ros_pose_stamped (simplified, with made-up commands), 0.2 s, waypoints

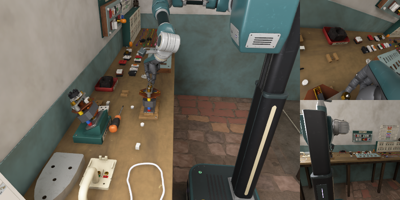R 433 7 935, 1 0 -100, 57 -82 0, 3, tips 12 33 124, 16 58 125, 7 45 62, -10 43 56, -22 42 51. Base. Camera 347 924 1375, 8 -86 -51, -100 -10 0
pose: {position: {x: 0.4329, y: 0.0070, z: 0.9348}, orientation: {x: 0.954, y: 0.300, z: 0.004, w: 0.001}}
gripper: {position: 0.0033}
thumb: {thumb_x: 0.0115, thumb_y: 0.0332, thumb_z: 0.1241}
index: {index_x: 0.0158, index_y: 0.0576, index_z: 0.1251}
middle: {middle_x: 0.0069, middle_y: 0.0454, middle_z: 0.0624}
ring: {ring_x: -0.0102, ring_y: 0.0427, ring_z: 0.0561}
little: {little_x: -0.0220, little_y: 0.0418, little_z: 0.0510}
base: {forward: 0.0000, left: 0.0000, turn_left: 0.000}

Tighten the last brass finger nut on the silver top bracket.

pose: {position: {x: 0.4321, y: 0.0064, z: 0.9351}, orientation: {x: 0.953, y: 0.302, z: 0.004, w: -0.001}}
gripper: {position: 0.0091}
thumb: {thumb_x: 0.0112, thumb_y: 0.0285, thumb_z: 0.1243}
index: {index_x: 0.0147, index_y: 0.0631, index_z: 0.1254}
middle: {middle_x: 0.0069, middle_y: 0.0455, middle_z: 0.0623}
ring: {ring_x: -0.0103, ring_y: 0.0429, ring_z: 0.0560}
little: {little_x: -0.0214, little_y: 0.0414, little_z: 0.0510}
base: {forward: -0.0001, left: 0.0003, turn_left: 0.000}
